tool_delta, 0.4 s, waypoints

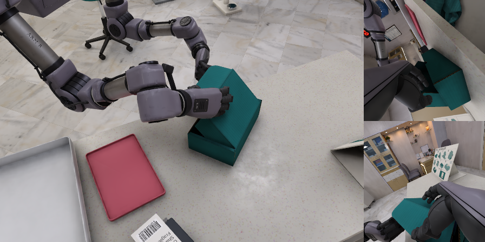R 42 537 576, 12 56 82, 98 4 -17, 74, tips 15 2 125, 25 91 125, 5 91 125, -15 92 122, -38 93 108. L 94 624 708, 76 13 -63, 64 4 77, 21, tips 16 -28 124, 22 -64 125, 5 -65 125, -12 -66 121, -32 -64 109. Base. Camera 1487, -5 75 66, 100 6 0

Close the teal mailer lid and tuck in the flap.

R500501500500500500499t500500500i500500500m500500500r500499500l501498501 L488547478502533485501t500500500i500499500m500500500r500500500l499497500 B500500500
